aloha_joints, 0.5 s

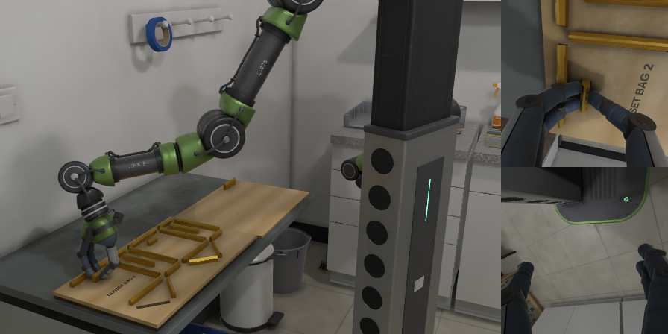R joints 0 -28 84 0 -113 0, 71 -220 715, -28 0 -96, 96 0 -28, 126, tips 0 -75 146, 12 74 147, -12 74 147. L joints 63 23 61 -22 -107 -44, 280 669 839, 14 5 -99, -93 -35 -15, 7, tips 0 13 144, 12 -12 146, -12 -12 146. Torso joints 737. Base. Camera -803 1182 1484, 70 -64 -32, -68 -73 -1
[1.101, 0.399, 1.060, -0.377, -1.864, -0.776, 0.06, 0.000, 0.013, 0.144, 0.012, -0.012, 0.146, -0.012, -0.012, 0.146, 0.002, -0.490, 1.474, -0.002, -1.965, 0.000, 1.00, 0.000, -0.075, 0.146, 0.012, 0.074, 0.147, -0.012, 0.074, 0.147, 0.737, 0.000, 0.000, 0.000]

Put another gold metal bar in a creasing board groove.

[1.070, 0.221, 1.401, -0.287, -1.927, -0.767, 0.07, 0.000, 0.013, 0.143, 0.012, -0.014, 0.146, -0.012, -0.014, 0.146, 0.003, -0.490, 1.474, -0.003, -1.965, -0.001, 1.00, 0.000, -0.075, 0.146, 0.012, 0.074, 0.147, -0.012, 0.074, 0.147, 0.736, 0.000, 0.000, 0.000]
